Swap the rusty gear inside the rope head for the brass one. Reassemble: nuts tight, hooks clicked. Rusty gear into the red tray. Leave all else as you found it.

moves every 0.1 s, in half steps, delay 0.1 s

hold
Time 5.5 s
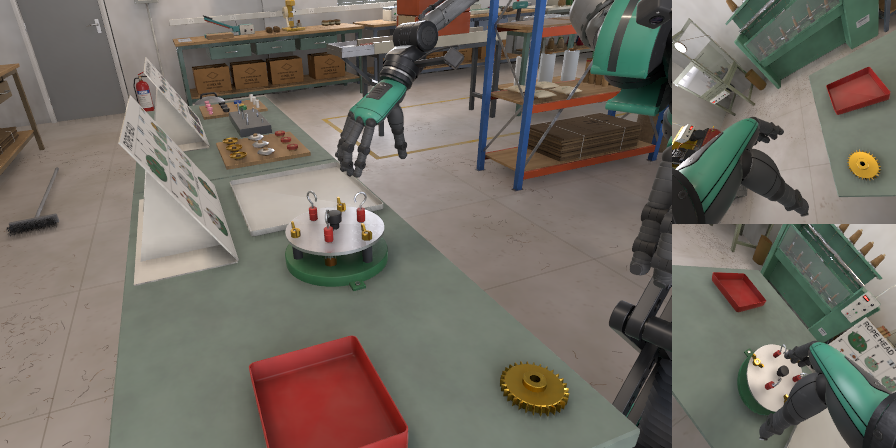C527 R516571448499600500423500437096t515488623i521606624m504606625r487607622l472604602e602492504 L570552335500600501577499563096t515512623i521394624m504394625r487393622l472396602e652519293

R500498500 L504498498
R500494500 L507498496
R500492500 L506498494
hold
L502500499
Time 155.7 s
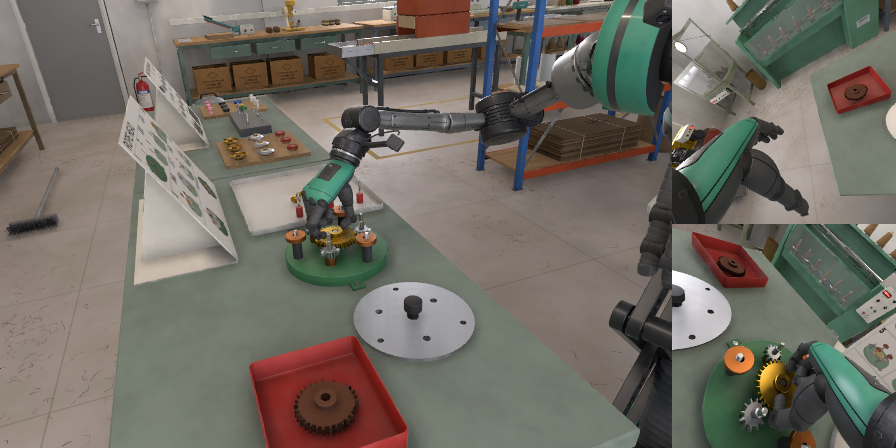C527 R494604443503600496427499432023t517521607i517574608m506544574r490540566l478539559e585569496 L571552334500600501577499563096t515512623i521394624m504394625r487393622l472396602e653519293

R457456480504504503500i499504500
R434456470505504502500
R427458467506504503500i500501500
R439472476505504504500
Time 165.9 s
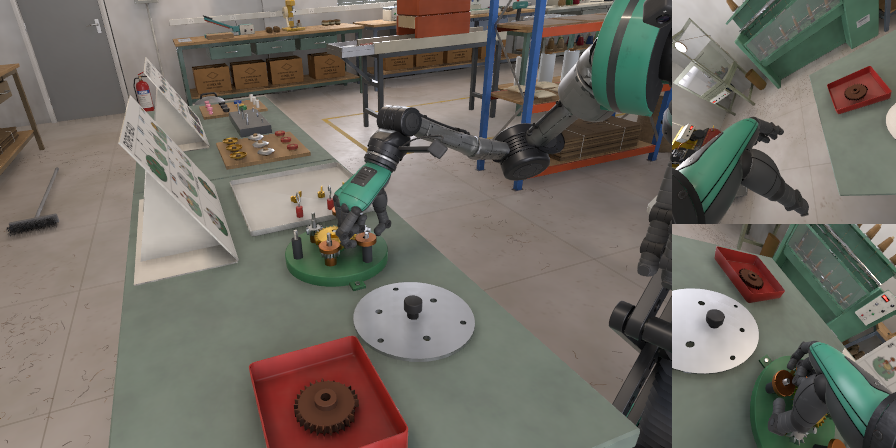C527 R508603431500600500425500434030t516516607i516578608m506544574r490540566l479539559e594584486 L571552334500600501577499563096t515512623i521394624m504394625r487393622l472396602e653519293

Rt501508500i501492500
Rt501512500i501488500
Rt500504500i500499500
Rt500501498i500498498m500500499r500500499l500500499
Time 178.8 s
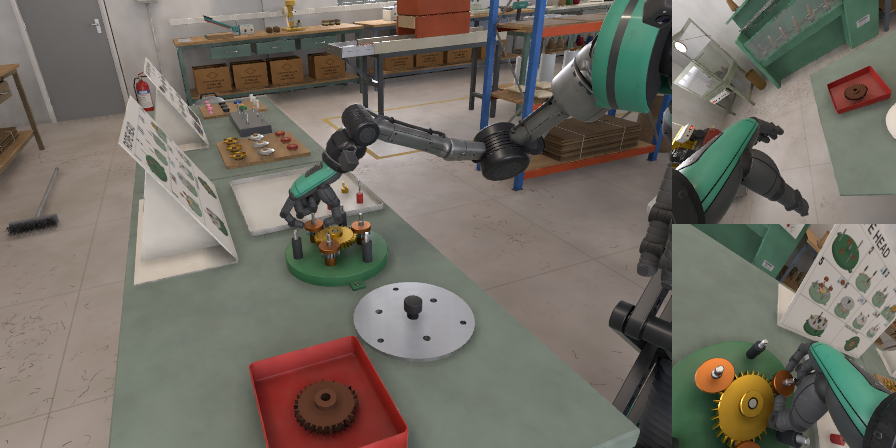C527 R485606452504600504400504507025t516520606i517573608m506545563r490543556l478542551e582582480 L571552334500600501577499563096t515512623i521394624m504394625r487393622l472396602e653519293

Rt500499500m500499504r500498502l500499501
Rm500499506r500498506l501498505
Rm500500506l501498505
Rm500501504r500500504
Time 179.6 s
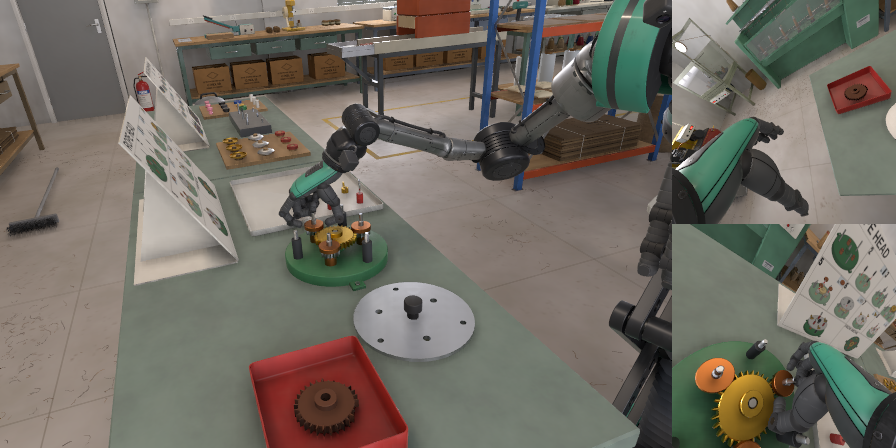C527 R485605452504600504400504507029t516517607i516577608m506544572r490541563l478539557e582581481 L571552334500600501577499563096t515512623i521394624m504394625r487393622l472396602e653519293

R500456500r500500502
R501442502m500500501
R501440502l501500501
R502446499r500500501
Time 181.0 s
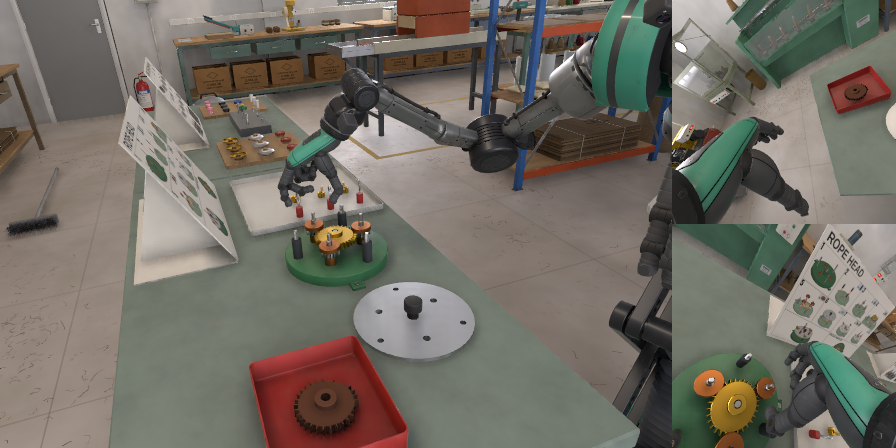C527 R485590452504600504400504507072t516498624i518601625m504569619r490541566l479539559e577577481 L571552334500600501577499563096t515512623i521394624m504394625r487393622l472396602e653519293

Ri506505499m502536506
Rt500496499m501516500
hold
Rt499501500i500501500m501500500
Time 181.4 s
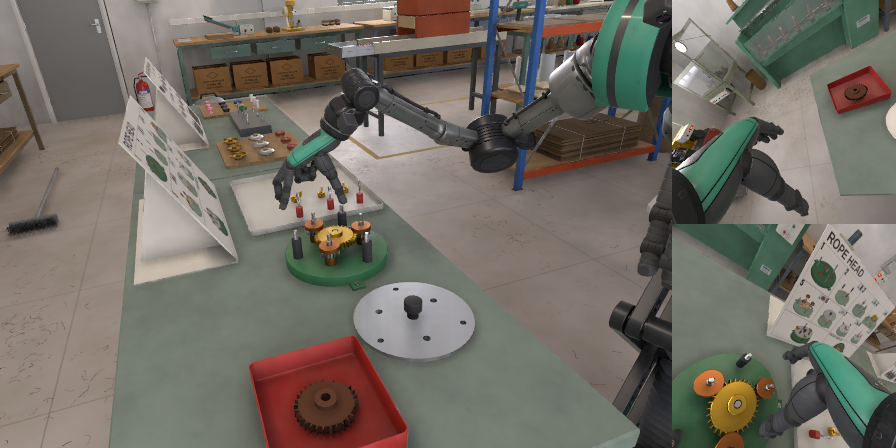C527 R485590452504600504400504507096t515488623i524602625m506606625r490541566l479539559e577577481 L571552334500600501577499563096t515512623i521394624m504394625r487393622l472396602e653519293

R507494492500494500500t500511501i500496500m500493500
R517490477500484500500t500516501i500490500m500488500
R534490454498478501500t500514501i500489500m500488500
R550494432498476501500t500512500i500490500m500488500
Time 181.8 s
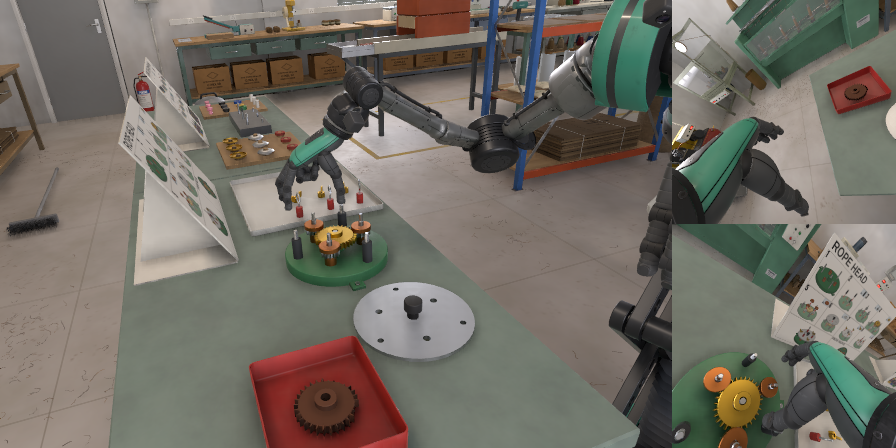C527 R488589448504600504400504497076t515503624i523593626m506594625r490541566l479539559e578578481 L571552334500600501577499563096t515512623i521394624m504394625r487393622l472396602e653519293

R561500415498476501500t500513500i500489500m500488500e517514498
R568506407498478501500t500512500i500489500m500488500
R570508403496480500500t500504500i500490500m500489500
R570512403496480500500t500502500i500496500m500495500
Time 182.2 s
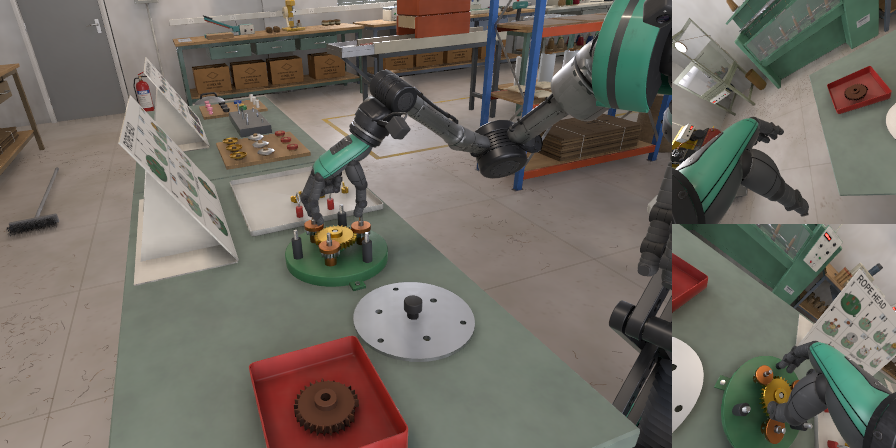C527 R501590429502600503402502482049t515516625i523579626m506580626r490541566l479539559e582582480 L571552334500600501577499563096t515512623i521394624m504394625r487393622l472396602e653519293

R568512404497480499500t500499500m500499500
R568514404497482499500t500506499i500498499m500498499r500500499l500500499
R567516405498480501500t500501500i500498500m500498500r500499500l500499500
R567518405498478501500t500504500i500497500m500497500l500499500
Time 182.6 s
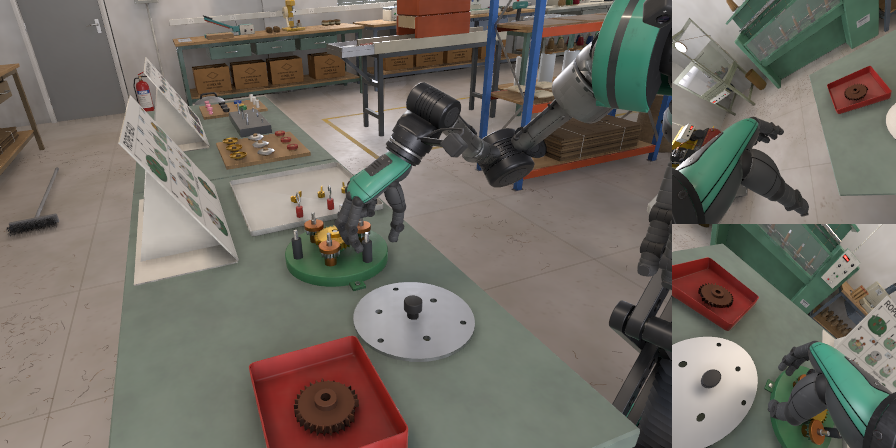C527 R513592412501600502404502471044t515518624i523577625m506577625r490541566l479539559e582584477 L571552334501600501577499563096t515512623i521394624m504394625r487393622l472396602e653519293

R562520412496474500500t500499500i500499500m500500501l500500501
R555522425496470500500
R535522451496474500500i500501500m500501500
R509522479
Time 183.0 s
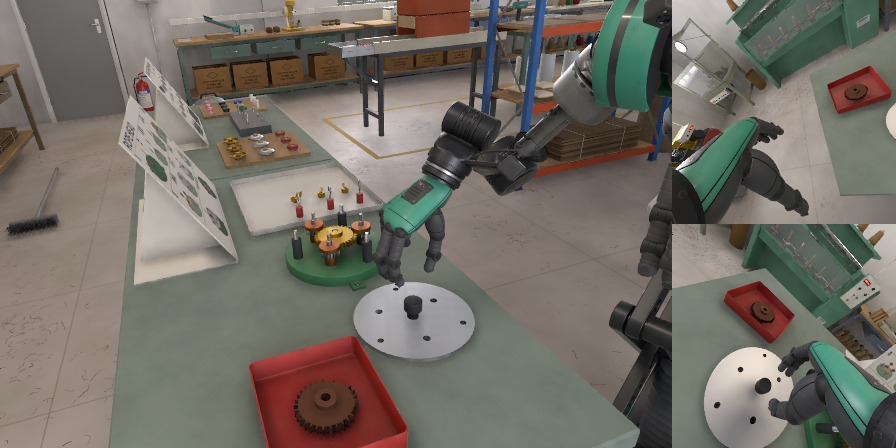C527 R526597394500600501413500451043t515518624i523576625m506576626r490540566l479539560e583587473 L572552334500600501577499563096t515512623i521394624m504394625r487393622l472396602e653519293

R495520498
R490516503
R495510503
hold
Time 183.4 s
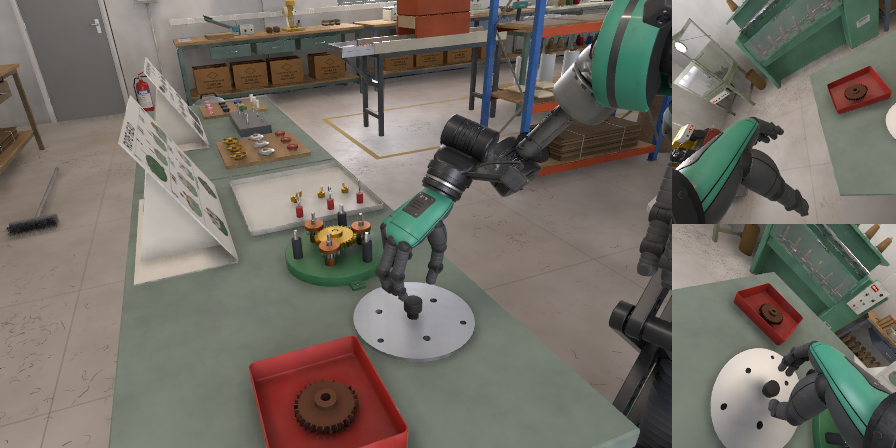C527 R525601394500600500413500450044t515518624i523576625m506576626r490540566l479539560e584587473 L571552334500600501577499563096t515512623i521394624m504394625r487393622l472396602e653519293

hold
hold
R498502501
R498516501
R496532502
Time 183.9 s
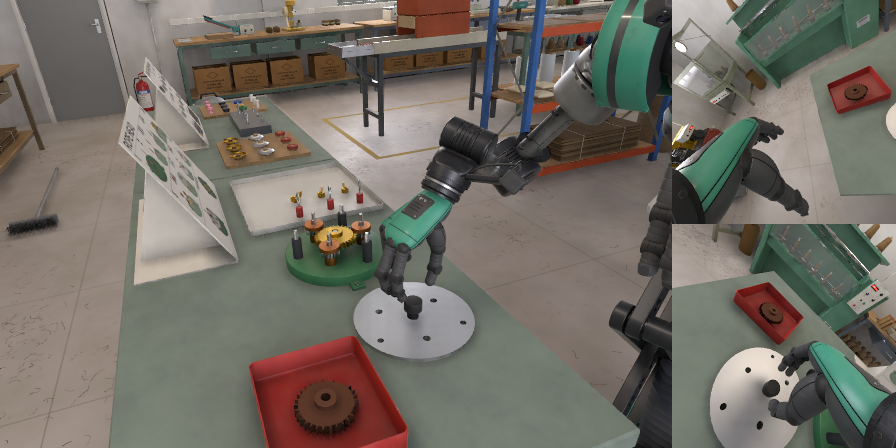C527 R524601394500600500413500450044t515518624i523576625m506576626r490540566l479539560e585587474 L571552334500600501577499563096t515512623i521394624m504394625r487393622l472396602e653519293

R498534501
R500528500
R500518500
R500510500
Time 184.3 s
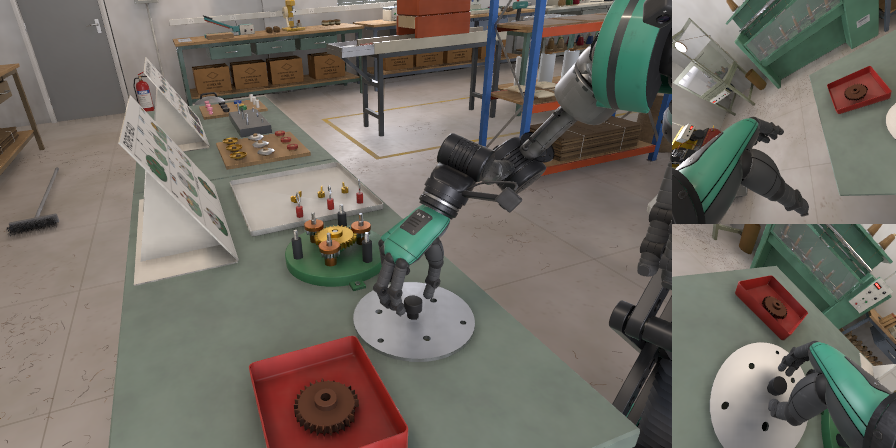C527 R524608394500600500413500450044t515518624i523576625m506576626r490540566l479539560e587588475 L571552334500600501577499563096t515512623i521394624m504394625r487393622l472396602e653519293

R500504500
hold
hold
Rt500503500i500497500m500497500
Rt500508500i500492500m500491500
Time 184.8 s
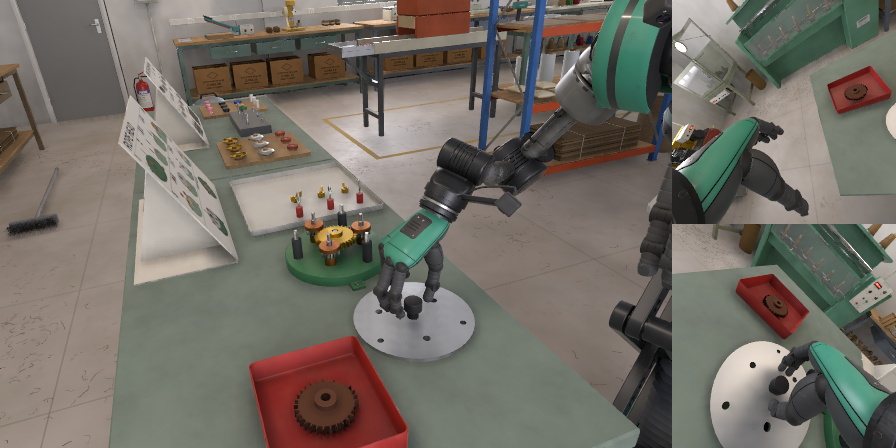C527 R524609394500600500413500450044t515518624i523576625m506576626r490540566l479539560e588588475 L571552334500600501577499563096t515512623i521394624m504394625r487393622l472396602e653519293

Rt500511500i500488500m500488500
Rt500511500i500488500m500487500
Rt500510500i500494500m500494500
Rt500499500i500499500m500499500
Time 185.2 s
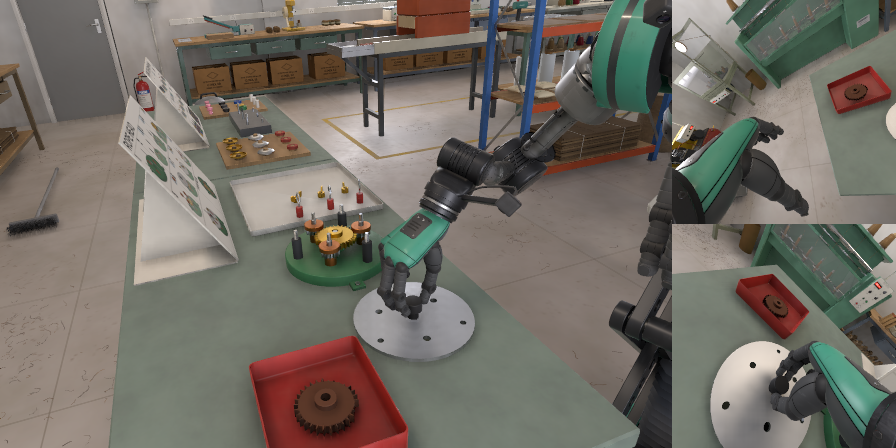C527 R524609394500600500413500450023t515527624i523565626m506565626r490540566l479539560e588588475 L571552334500600501577499563096t515512623i521394624m504394625r487393622l472396602e653519293

Rt501507497i499495498m500496497r500501499l500500499
Rt502516495i499491497m500492496r500500497l501500497
Rt502522493i499488496m500489495
Rr500500497l501500497
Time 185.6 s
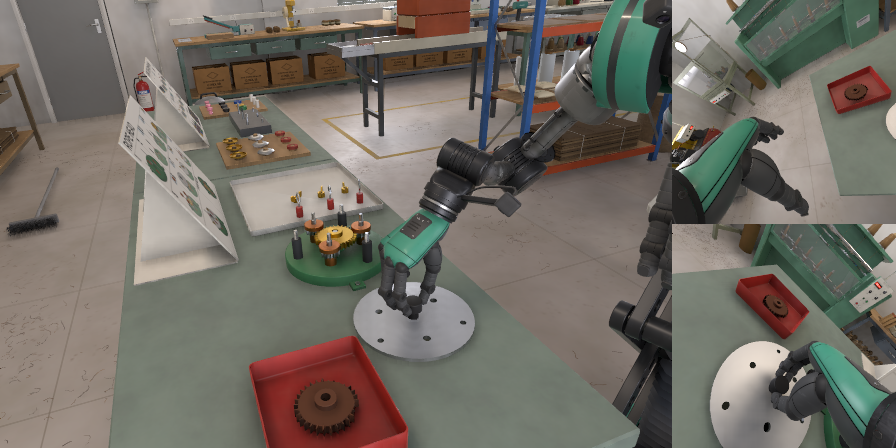C527 R524609394500600500413500450020t515528624i524563625m506563625r491540564l479539558e588588475 L571552334500600501577499563096t515512623i521394624m504394625r487393622l472396602e653519293

Rt502522493i498488496r500500497l501500497
Rm499489496r500500497
Rr500500497l500500498
Rr499500497l500500498
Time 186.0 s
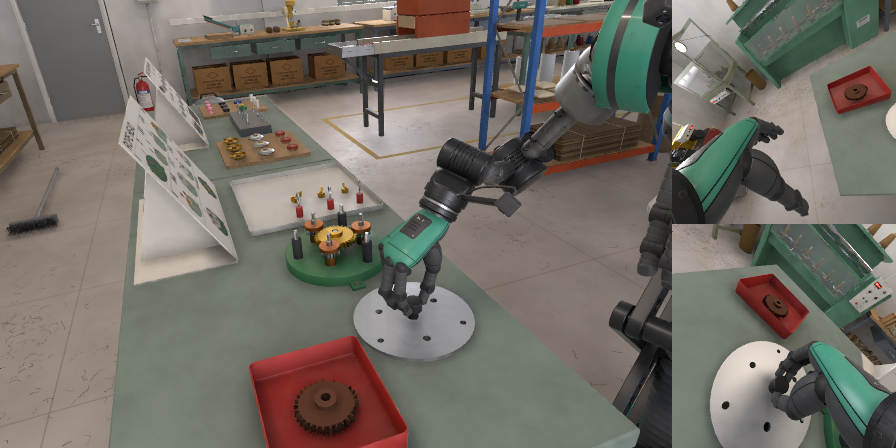C527 R524609394500600500413500450020t515528624i524563625m506562625r491540561l480539555e588588475 L571552334500600501577499563096t515512623i521394624m504394625r487393622l472396602e653519293

R500486500
R500472500m500490496r500501498l500501498
R494448506501504502500
R486428512501510502500
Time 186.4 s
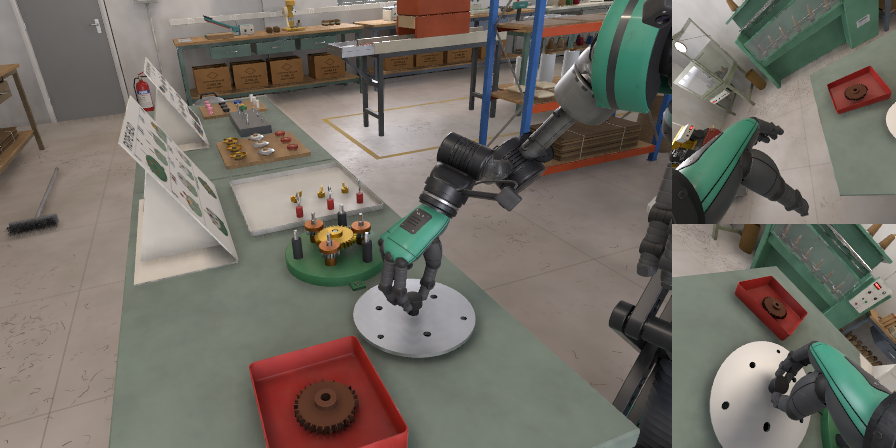C527 R524604394500600500413500451020t515528624i524563625m506562625r490540558l479540552e586588474 L571552334501600501577499563096t515512623i521394624m504394625r487393622l472396602e653519293

R468416524500516500500r499501499l500501499
R450416538500518500500
R431432553500518500500
R420448562500516500500r500502499l500501499
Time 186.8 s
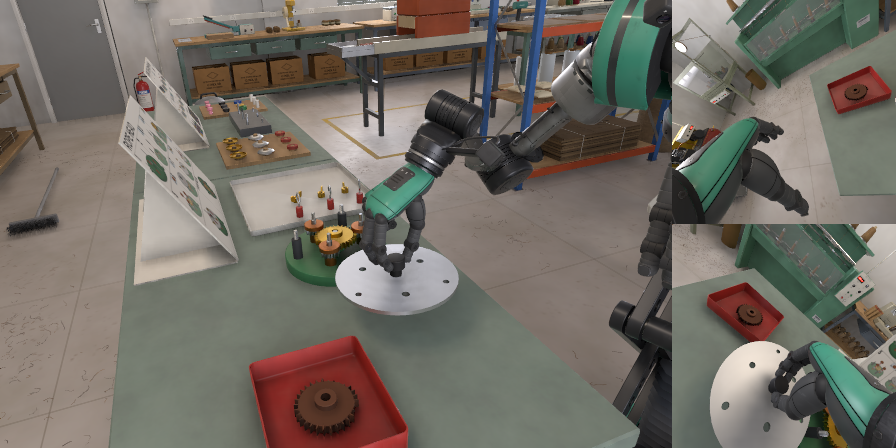C527 R516590400500600500408500460020t515528624i524563625m506562625r490541557l478541551e579585472 L571552334500600501577499563096t515512623i521394624m504394625r487393622l472396602e653519293

R414466567500516500500
R412476568501518502500
R412488568501518502500
R411494566501518502500
